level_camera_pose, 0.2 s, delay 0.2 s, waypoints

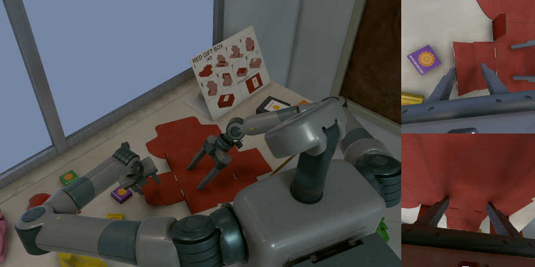R -22 1214 1052, -59 77 -24, 37 0 -93, 96. L -193 1176 976, 16 92 37, 86 -31 40, 65. Base. Camera 1233, 0 68 73, 100 0 0
R495803513441577476537500407096 L452794494516592537586469540065 B500500500

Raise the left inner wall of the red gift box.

R494807512441578476537500407097 L457786496534583544579449536064
